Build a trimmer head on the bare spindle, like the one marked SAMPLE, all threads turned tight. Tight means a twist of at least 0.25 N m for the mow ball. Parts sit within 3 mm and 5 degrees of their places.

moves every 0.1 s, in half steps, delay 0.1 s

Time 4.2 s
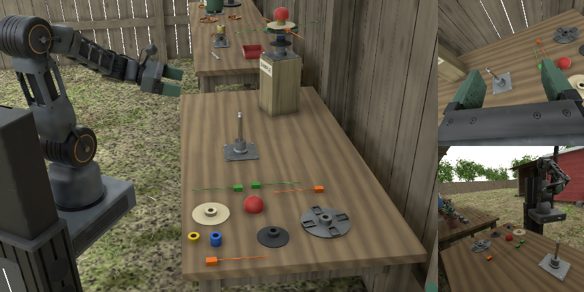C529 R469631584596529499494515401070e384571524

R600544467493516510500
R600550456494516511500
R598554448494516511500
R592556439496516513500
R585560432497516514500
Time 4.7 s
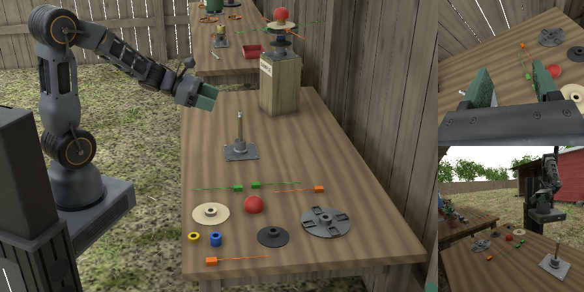C529 R493642574592537485480509402060e399572539

R578562425499516513500
R571562421499516513500
R562564415499516513500
R557566412500514514500
R549568408501514513500
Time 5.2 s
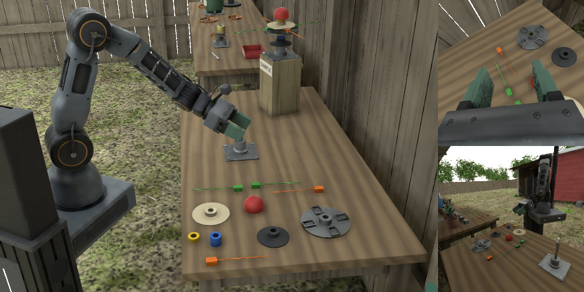C529 R513659553583548471465504406060e418577543

R541568405503514514500
R534570404503514514500
R528570401503514514500
R520570401504516513500
R513568402504514513500
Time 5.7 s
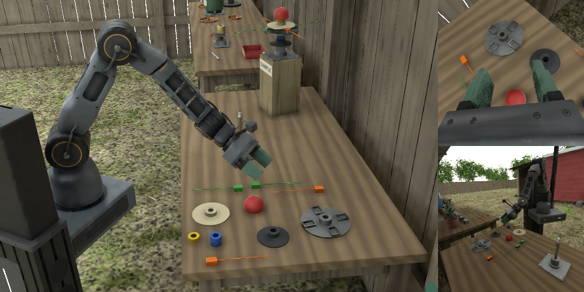C529 R523678527572559463453501412060e434585537

R506562412506512511500
R503554426506510508500
R500540446504508507500
R497526463501506504500
R496512482500504503500
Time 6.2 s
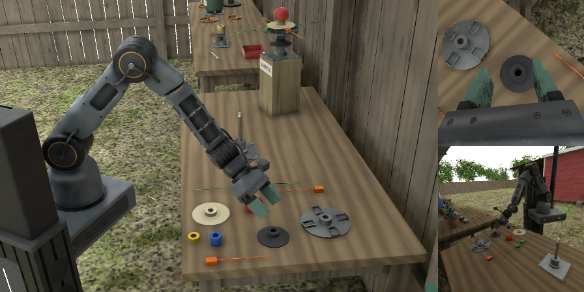C529 R525692508562567459445500417060e443592529

hold
hold
R501500501
hold
R503506500
